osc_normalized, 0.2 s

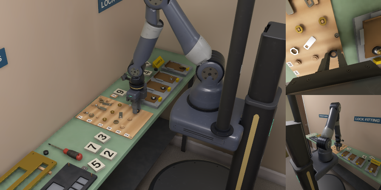R 357 80 19, -1 0 -100, -2 -100 0, 26. Base. Camera -260 1253 1008, 37 -74 -57, -89 -46 2

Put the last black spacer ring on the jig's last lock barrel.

[0.000, 0.000, 0.000, 0.000, 0.000, 0.000, 1.00, 0.000, 0.000, 0.000]
